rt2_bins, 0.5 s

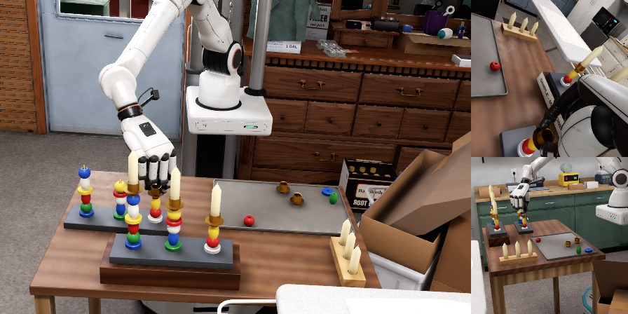R 654 -219 131, 1 2 -100, 77 64 2, 6, tips 12 45 177, 31 83 178, 10 63 99, -14 59 89, -31 58 80. Camera 1935 -219 874, -88 14 -45, 12 99 8

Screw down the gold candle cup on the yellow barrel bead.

0 128 128 128 128 128 128 235 129 116 129 124 140 131 128 128 128 128 128 128 128 128 128
